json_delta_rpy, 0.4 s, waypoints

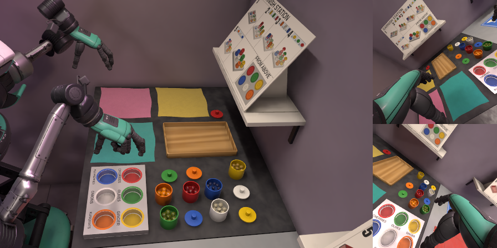R 523 -161 1083, 0 0 -100, 100 0 0, 96, tips 15 -12 123, 24 105 124, 6 106 125, -9 39 69, -21 39 60. L 414 201 1140, 0 1 -100, -100 -1 0, 96, tips 15 12 123, 21 -106 124, 4 -106 125, -13 -107 122, -28 -104 102. Base. Camera 584 -775 1694, 15 76 -64, 99 -11 10

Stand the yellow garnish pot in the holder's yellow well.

{"right": {"position": {"x": 2.7, "y": 0.6, "z": -1.3}, "rotation": {"roll": 0.0, "pitch": 0.2, "yaw": 0.0}, "thumb": {"thumb_x": -0.1, "thumb_y": 0.3, "thumb_z": 0.1}, "index": {"index_x": -0.4, "index_y": 0.2, "index_z": -0.1}, "middle": {"middle_x": -0.6, "middle_y": 0.0, "middle_z": 0.0}, "ring": {"ring_x": -0.3, "ring_y": 0.6, "ring_z": -1.8}, "little": {"little_x": 0.0, "little_y": 0.0, "little_z": -0.8}}, "left": {"position": {"x": 2.8, "y": 0.8, "z": -1.2}, "rotation": {"roll": 0.0, "pitch": 0.2, "yaw": 0.0}}, "base": {"forward": 39.2, "left": 8.5, "turn_left": 0.1}}
